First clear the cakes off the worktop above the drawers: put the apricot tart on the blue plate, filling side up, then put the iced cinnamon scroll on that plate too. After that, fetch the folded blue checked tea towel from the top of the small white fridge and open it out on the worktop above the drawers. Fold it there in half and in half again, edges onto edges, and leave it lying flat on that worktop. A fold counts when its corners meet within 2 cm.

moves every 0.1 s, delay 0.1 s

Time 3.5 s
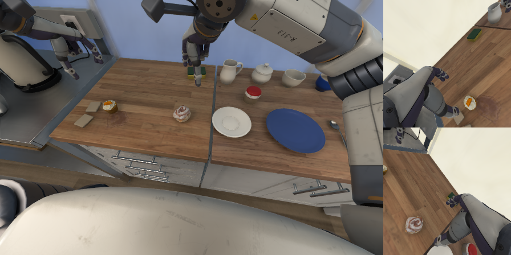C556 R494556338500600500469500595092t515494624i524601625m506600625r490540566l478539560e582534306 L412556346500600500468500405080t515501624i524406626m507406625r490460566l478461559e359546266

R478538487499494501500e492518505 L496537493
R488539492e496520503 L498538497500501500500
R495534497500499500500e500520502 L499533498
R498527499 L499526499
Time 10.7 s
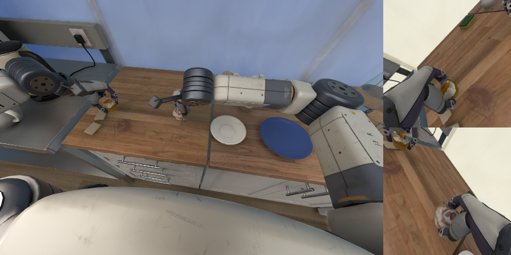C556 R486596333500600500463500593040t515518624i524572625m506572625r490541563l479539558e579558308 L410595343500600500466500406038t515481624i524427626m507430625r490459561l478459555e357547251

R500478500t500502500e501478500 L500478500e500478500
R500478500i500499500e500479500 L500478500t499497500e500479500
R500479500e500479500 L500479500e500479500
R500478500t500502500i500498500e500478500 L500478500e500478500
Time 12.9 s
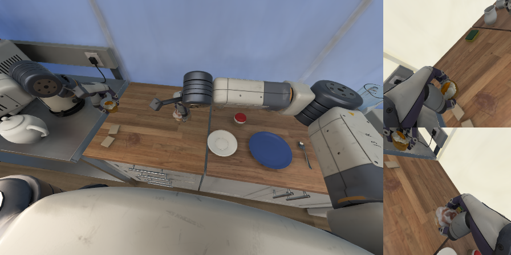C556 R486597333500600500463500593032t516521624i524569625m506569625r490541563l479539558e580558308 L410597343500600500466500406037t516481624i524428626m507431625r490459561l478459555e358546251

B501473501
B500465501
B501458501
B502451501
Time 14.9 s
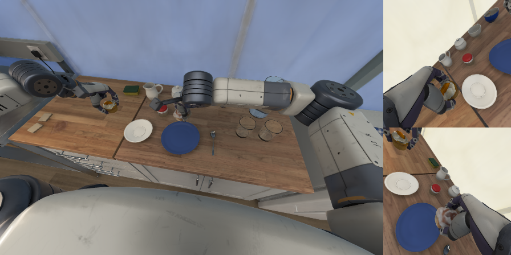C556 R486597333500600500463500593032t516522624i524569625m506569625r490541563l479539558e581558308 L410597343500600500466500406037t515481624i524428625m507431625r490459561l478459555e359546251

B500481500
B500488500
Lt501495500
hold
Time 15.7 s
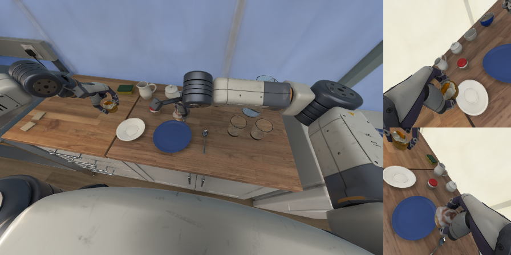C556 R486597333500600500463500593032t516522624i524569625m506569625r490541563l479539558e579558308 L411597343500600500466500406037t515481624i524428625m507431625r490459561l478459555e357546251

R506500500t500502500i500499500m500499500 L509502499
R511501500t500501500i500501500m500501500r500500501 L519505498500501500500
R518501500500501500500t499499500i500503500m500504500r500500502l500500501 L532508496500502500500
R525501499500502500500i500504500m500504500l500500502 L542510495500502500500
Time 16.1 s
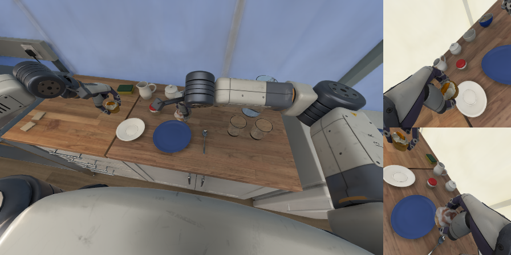C556 R488597333500600500463500593032t516522624i524569625m506569625r490541564l479539558e581558307 L414598343500600500466500406037t515481624i524428625m507431625r490459561l478459555e357547253

R530501499t499499500i500504500m500504500r500500502 L549512494500502500500
R532502499500502500500 L553513493500502500500
R532502500 L555513493500502500500
R531502500500502500500i500499500m500499500 L554514493500503500500
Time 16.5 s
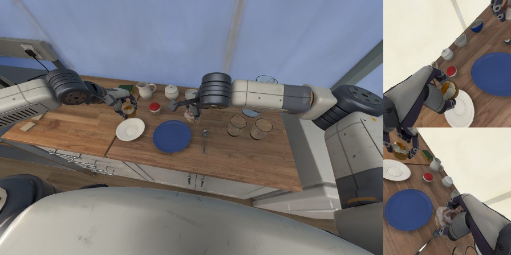C556 R497598333500600500465500594039t515520624i524574625m506574625r490540566l479539559e591558303 L429602341500600500463500407037t515481624i524428625m507431625r490459561l478459555e359549265

R531502500 L552517493
R529502499500502500500 L548521494500502500500e521515546
R524501499t500501500 L540528495500502500500e521516539
R518500500 L530534496e520515531
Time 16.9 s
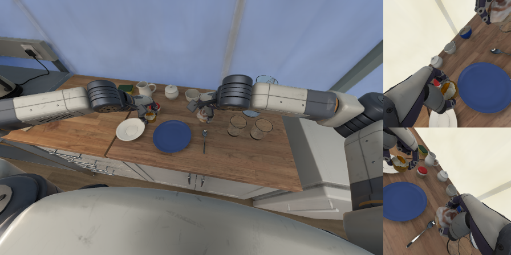C556 R511599333500600500467499595039t515520624i524573625m506574625r490540566l479539560e602558296 L452609338500600500460500408037t515481624i524428625m507431625r490459561l478459555e366554283

R511500500 L519540497e515519520
R506500500t501501500 L510539498e510517511
L503533499
L501523500
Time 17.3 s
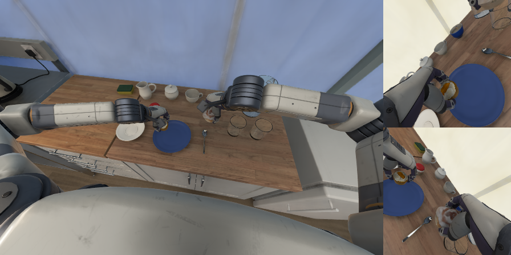C556 R516599333500600500468499595039t515520624i524573625m506574625r490540566l479539560e607558293 L461624337500600500459500409037t515481624i524428625m507431625r490459561l478459555e372561292

Rt500502500 L500512500
Ri499500501
hold
Rm500499499
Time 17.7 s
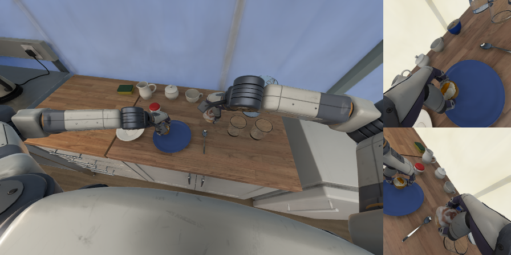C556 R517599333500600500468500595039t515520625i524574626m506574626r490540566l479539560e607558293 L462630337500600500459500409037t515481624i524428625m507431625r490459561l478459555e373564293

Ri500499500
hold
Rm500499500 L500501500
Ri500499499 L500507500
L500513500
L500517500
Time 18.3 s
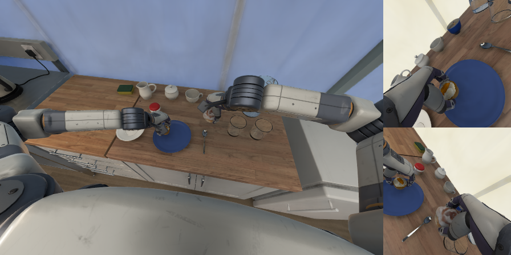C556 R517599333500600500468500595038t515520625i523573625m506573625r490540566l479539560e607558293 L462632337500600500459500409037t515481624i524428625m507431625r490459561l478459555e373564293

Rt499502500i500499500 L500517500
L501517500
L501515500
L500510500
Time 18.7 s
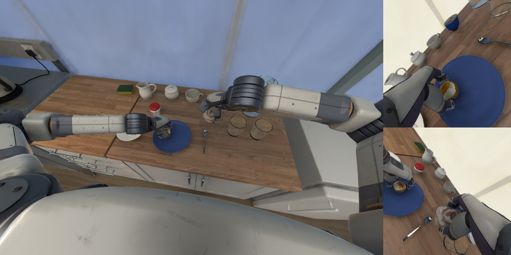C556 R517599333500600500468500595038t515520625i524573625m506573625r490540566l479539560e607558293 L462638337500600500459500409037t515481624i524428625m507431625r490459561l478459555e374567293

hold
Rt500501499 L500500500
hold
hold
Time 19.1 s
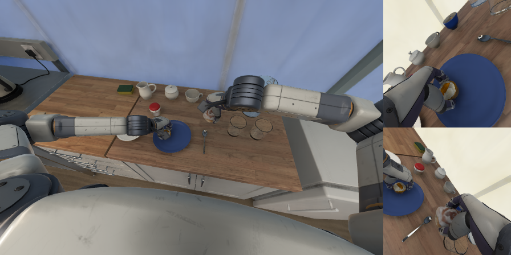C556 R517599333500600500468500595038t515521624i524573625m506573625r490540566l479539560e607558293 L462640337500600500459500409037t515481624i524428625m507431625r490459561l478459555e374568294

hold
Lt500497500i500502500
Lt500499500i500501500m500501500
Lt500501500i500499500m500499500
Rt501501500m500499500 Lt500503500i500497500m500496500
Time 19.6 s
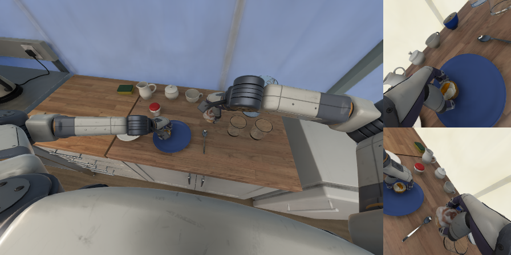C556 R517599333500600500468500595038t515520624i524573625m506573625r490540566l479539560e607558293 L462640337500600500459500409038t515482624i524428625m507431625r490459561l478459555e374568294

Lt500505500i500494500m500494500
Rm500499501 Lt500514500i500486500m500483500r500500502l500500502
Ri501500500 Lt500511500r500501503l501501503
Lt500507500r500501504l501502503
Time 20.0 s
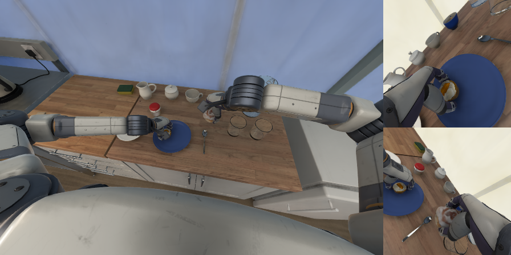C556 R517599333500600500468500595038t515520624i524573625m506573626r490540566l479539560e607558293 L462640337500600500459500409057t515491625i524418626m507419626r490459562l478460556e374568294

Rt500501501 Lt500501500l501501503
Lr500500502l500500502
Rm501499499
Ri499500500 Lr500500501
hold
Rt499502499m500500499
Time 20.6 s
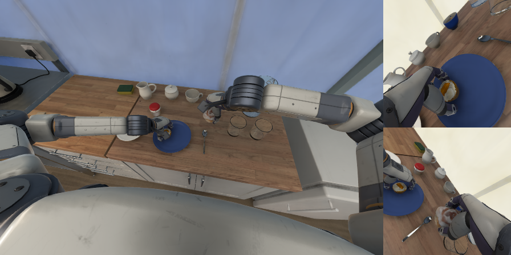C556 R517599333500600500468500595038t515520625i524574625m507573625r490540566l479539560e607558293 L462640337500600500459500409066t515494624i524413625m507413625r490460566l479461559e374568294

hold
Rm499500499
L500495500
Ri500499500m499499500 L500486500
L500474500
L500465500
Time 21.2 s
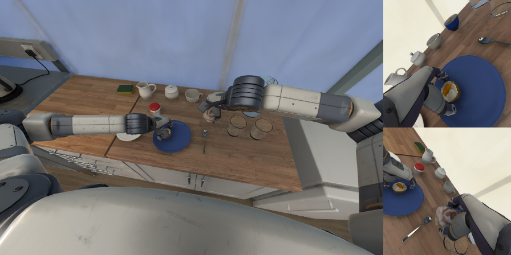C556 R517599333500600500468500595038t515520624i524574625m506574625r490540566l479539560e607558293 L462638337500600500459500409066t515494624i524413625m507413625r490460566l479461559e374567293

R496501500500501500500t500501500 L496458503
R489504500500502500500t501501500 L488456506e489475491
R478508501500503500500 L477460511
R467512502500503500500 L466466517
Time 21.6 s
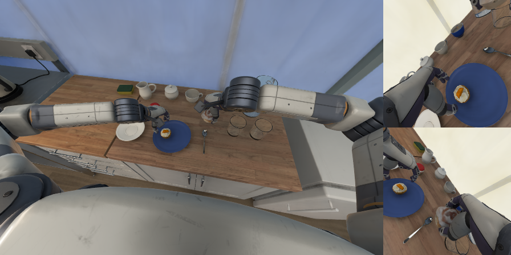C556 R514600333500600500470500595038t515520624i524573625m506573625r490540566l479539560e605558294 L459620339500600500459500409066t515494624i524413625m507413625r490460566l479461559e371560291

R459514503500504500500m500499501 L457471521
R456516503500505500500t500502500 L453473523
R456517503500505500500 L454474523
R457517502500504500500 L455474523
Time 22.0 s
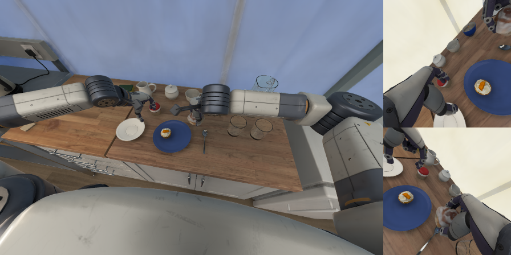C556 R501605334500600500474500597038t515520624i524573625m506573626r490540566l479539560e591562303 L445610346500600500459500409066t515494624i524413625m507413625r490460566l479461559e364553280

R460521502500504500500e456517512 L457476521
R463529502500504500500m501500499 L461478519
R472537502500503500500 L470483515
R482541501 L481489510
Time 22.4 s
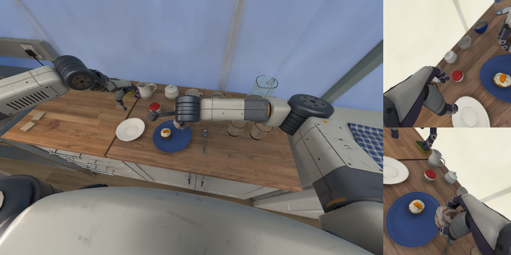C556 R483616334500600499480501598038t515521625i524573625m506573626r490540566l479539560e573568308 L426599355500600500459500409066t515494624i524413625m507413625r490460566l479461559e361550271

R493537501501501500500 L492495504
R498530500t499501500 L498498502
R500519500
hold
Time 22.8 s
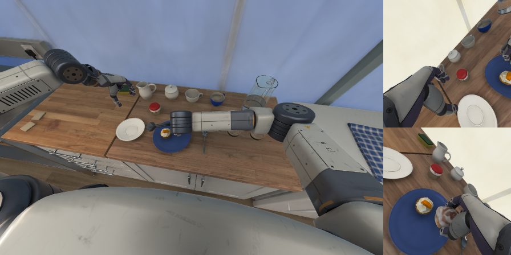C556 R479628335500600500482500598038t515521625i524573625m507574625r490540566l479539560e568575307 L422597356500600500459500409066t515494624i524413625m507413625r490460566l479461559e360549270

R500502500m499499500
hold
hold
R501506500t500501499
R502513499m500499499
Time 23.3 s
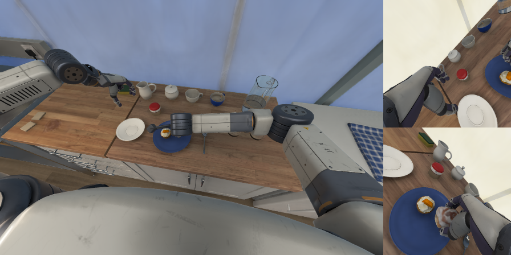C556 R479630335500600500482500598038t515520625i524573625m506574625r490540566l479539560e568576307 L422597357500600500459500409066t515494624i524413625m507413625r490460566l479461559e360549270

R502517499
R502518499
R502517499m500499500
R502515498t501501500
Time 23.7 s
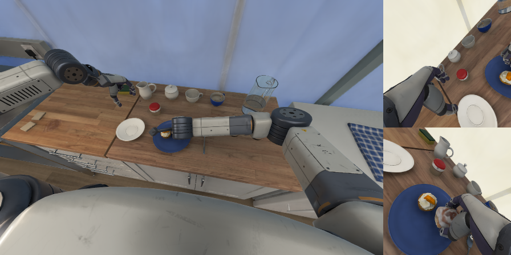C556 R480636334500600500482500598038t515520624i524573625m506573625r490540566l479539560e568579306 L423597357500600500459500409066t515494624i524413625m507413625r490460566l479461559e360549270

R501509499
hold
hold
Rt500502501
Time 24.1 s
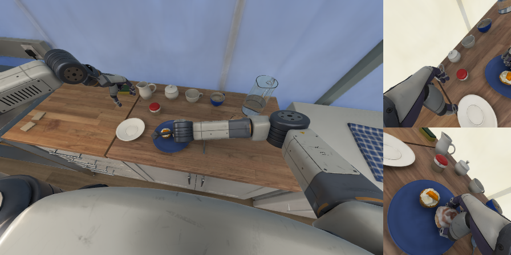C556 R481640334500600500482500598038t515520624i524573625m506573625r490540566l479539560e568581305 L423597357500600500459500409066t515494624i524413625m507413625r490460566l479461559e360549270

hold
Rt500488501i501513500m501513501
Rt500478499i501523499m501523500
Rt500476498i500521499m501523499
Rt500489499i499509499m500510499
Rt500499500i499500500m499500500
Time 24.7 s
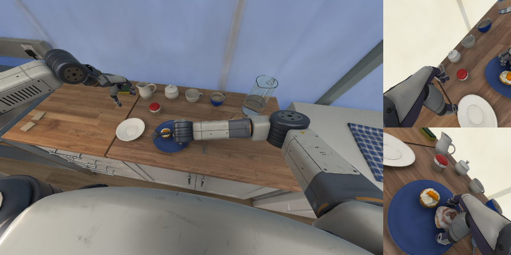C556 R481640334500600500482500598076t515502624i524593625m507593625r490540566l479539560e568581305 L423597357500600500459500409066t515494624i524413625m507413625r490460566l479461559e360549270

hold
Rt500503500
Rm500499500
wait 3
R500491500e502499500
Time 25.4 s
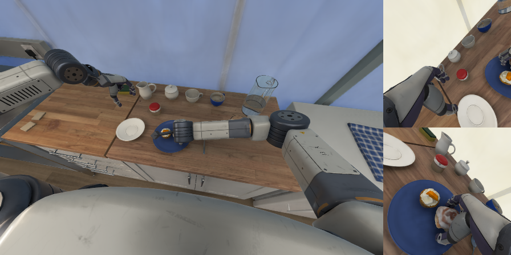C556 R481640334500600500482500598076t515502624i524593625m506593625r490540566l479539560e568581305 L423597357500600500459500409066t515494624i524413625m507413625r490460566l479461559e360549270

R501481500
R501469500
R501461500
R504455499 L501500499
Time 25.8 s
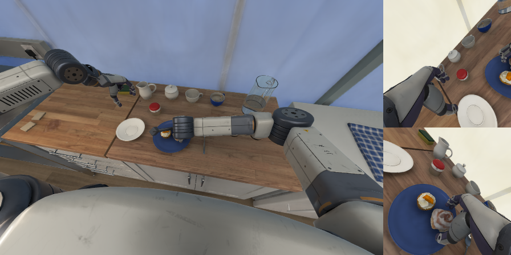C556 R481632334500600501482500598076t515502624i524593625m506593625r490540566l479539560e569578306 L422597357500600500459500409066t515494624i524413625m507413625r490460566l479461559e360549270

R510454498499501500500 L504500498
R522459497499502500500e521482500 L508499496500499500500
R533464495500503500500 L513498494
R544473493500503500500 L517496492500498500500
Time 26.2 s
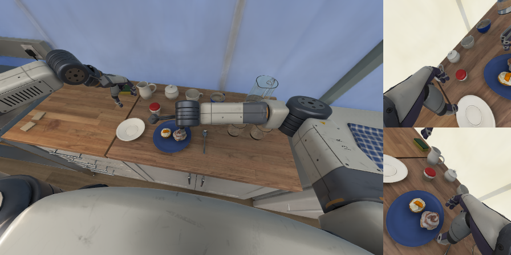C556 R487615333500600500483500599076t515502624i524593625m506593625r490540566l479539560e574569307 L425597355500600500460500408066t515494624i524413625m507413625r490460566l479461559e361549270

R550481492500504500500 L520496491500497500500
R553487492499504500500 L520497491500497500500
R554488492500504500500 L520497491500497500500
R554488492500504500500 L520497490500497500500
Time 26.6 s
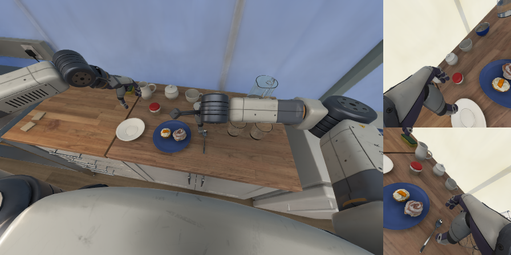C556 R503608331500600500488500599076t515502624i524593625m506593625r490540566l479539560e590564302 L431596353500600500463500407066t515494624i524413625m507413625r490460566l479461559e361549273

R554489492500504499500 L520496490500497500500
R554489492499504499500 L520496490500497500500
R554488492499504500500 L521497490
R554488492500505500500 L521497490500498500500
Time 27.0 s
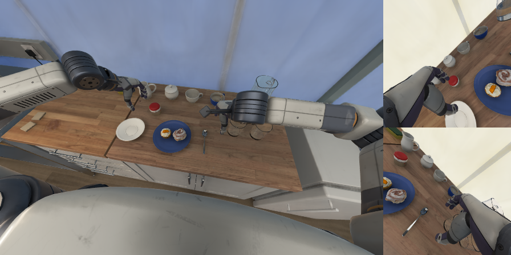C556 R525603328500600500493500600076t515502624i524593625m506593625r490540566l479539560e610560290 L439595349500600500466500406066t515494624i524413625m507413625r490460566l479461559e363550277

R554488492500505500500 L521497491500497500500
R554488491500504500500 L520497491500497500500e509498518
R553488492500504500500 L520497491500497500500
R554488492500504500500 L520497490500497500500
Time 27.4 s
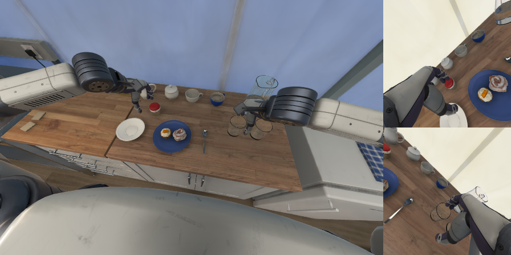C556 R546598324499600500499500600076t515502624i524593625m506593625r490540566l479539560e626556271 L447593345500600500470500405066t515494624i524413625m507413625r490460566l479461559e365550283

R553489492499504499500 L520497490499497500500
R549490492500504499500 L518497491
R543491493500504500500 L516497492500498500500
R532492495 L512498494
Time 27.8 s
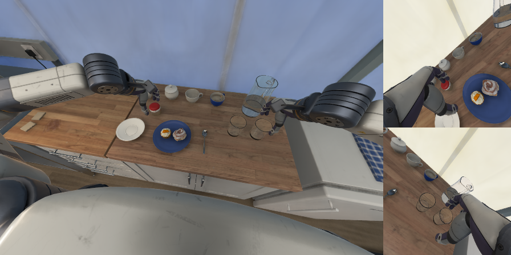C556 R569593321500600500506500600076t515502624i524593625m506593625r490540566l479539560e635552250 L456592341500600500474500404066t515494624i524413625m507413625r490460566l479461559e369550290

R523494497500502500500 L509499497
R512497499 L505500499
L501500500
hold
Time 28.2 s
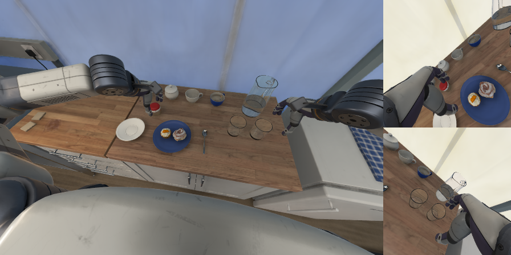C556 R577591320500600500508500600076t515502624i524593625m506593625r490540566l479539560e637551239 L459591340500600500475500403066t515494624i524413625m507413625r490460566l479461559e372550294

hold
hold
hold
B500496500
B500490500
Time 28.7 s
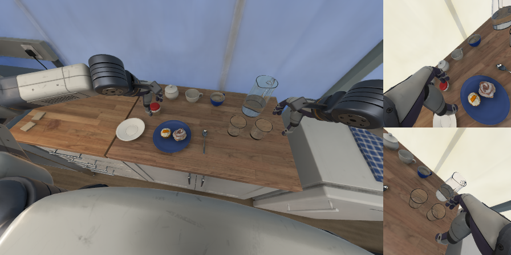C556 R577591320500600500508500600076t515502624i524593625m506593625r490540566l479539560e637551239 L459591340500600500475500403066t515494624i524413625m507413625r490460566l479461559e372550294

L501500500500499501500 B500484500
B500480500
L503499499 B501475500
B501469500
